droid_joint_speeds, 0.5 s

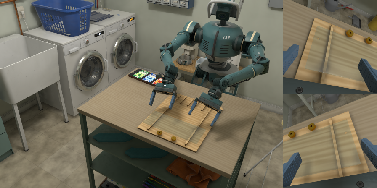R joints 82 7 -75 44 -133 50 50, 772 -71 85, 76 11 -64, -1 -98 -18, 110. L joints 91 22 -99 53 -112 39 51, 769 157 87, 76 -13 -63, -1 -98 19, 110. Torso joints 311. Base. Camera 1799 434 875, -72 -44 -53, -52 85 1

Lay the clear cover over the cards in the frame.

[-0.12, -0.03, -0.05, -0.03, -0.10, -0.12, 0.09, 0.00, -0.14, -0.12, -0.02, -0.15, -0.10, -0.12, 0.07, 0.00, 0.000, 0.000, 0.000, 0.000]
